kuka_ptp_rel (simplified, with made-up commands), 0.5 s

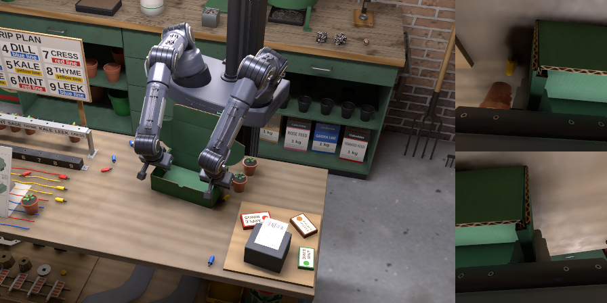R joints -26 83 -22 47 10 88 12, 507 -1 859, -49 -7 -87, 11 -99 1, 10. L joints 2 62 -8 74 -12 68 10, 485 223 846, -41 -5 -91, 11 -99 1, 9. Torso joints 575. Base. Camera 1687 820 2160, -69 -33 -65, -46 89 4

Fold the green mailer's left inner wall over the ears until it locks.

R: PTP_REL {A1 1.08, A2 1.61, A3 0.58, A4 0.05, A5 0.25, A6 -1.62, A7 -0.96}
R: GRIP(8.4)
L: PTP_REL {A1 -0.03, A2 0.21, A3 0.03, A4 -0.26, A5 0.02, A6 0.10, A7 0.06}
L: GRIP(0.0)
